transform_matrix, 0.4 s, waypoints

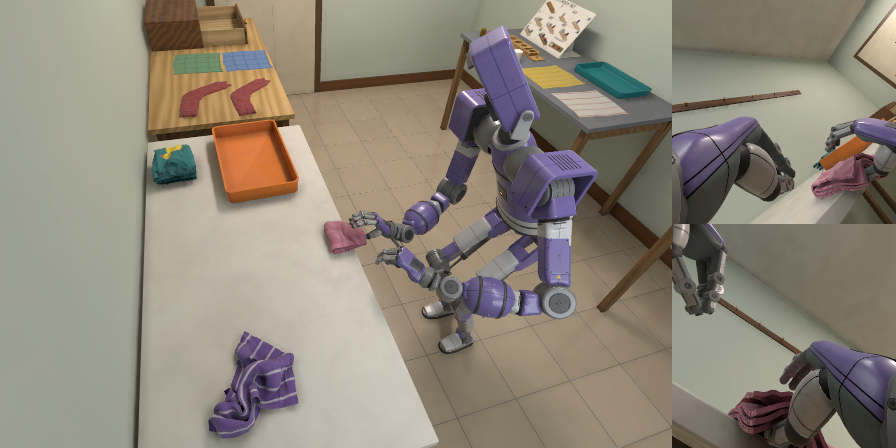R 560 -37 40, 99 5 -11, 11 0 99, 54, tips 15 13 124, 21 81 125, 4 82 125, -13 82 122. L 523 118 71, 61 -61 -50, -35 36 -86, 0, tips 15 -41 124, 21 -51 126, 4 -49 125, -13 -51 121. Base. Camera 940 838 1034, -23 -66 -71, -96 28 5
right matrix: -0.052 0.105 0.993 0.560 0.999 0.005 0.052 -0.037 0.001 0.994 -0.105 0.040; gripper: 0.054; thumb: 0.015 0.013 0.124; index: 0.021 0.081 0.125; middle: 0.004 0.082 0.125; ring: -0.013 0.082 0.122
left matrix: -0.709 -0.352 0.610 0.523 -0.705 0.360 -0.612 0.118 -0.004 -0.864 -0.503 0.071; gripper: 0.000; thumb: 0.015 -0.041 0.124; index: 0.021 -0.051 0.126; middle: 0.004 -0.049 0.125; ring: -0.013 -0.051 0.121
base: 0.000 0.000 0.000

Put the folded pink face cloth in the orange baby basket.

right matrix: -0.051 0.090 0.995 0.560 0.999 -0.001 0.052 -0.037 0.005 0.996 -0.090 0.040; gripper: 0.044; thumb: 0.015 0.019 0.124; index: 0.021 0.076 0.125; middle: 0.004 0.077 0.125; ring: -0.013 0.077 0.122
left matrix: -0.708 -0.351 0.613 0.523 -0.706 0.357 -0.612 0.117 -0.004 -0.866 -0.501 0.072; thumb: 0.016 -0.044 0.123; index: 0.021 -0.047 0.124
base: 0.001 0.000 0.000
